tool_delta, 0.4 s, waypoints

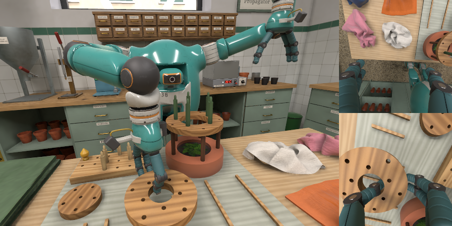R -53 257 309, 1 100 0, -52 0 86, 42, tips 0 -30 145, 12 29 147, -12 29 147. L 380 3 611, 0 100 0, -98 0 -19, 126, tips 0 75 145, 12 -74 147, -12 -74 147. Base. Camera 1160, -1 30 95, 100 4 0

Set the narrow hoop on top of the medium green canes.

R486508348500500500485t500518495i500486496m500483495 L500500500 B500500500
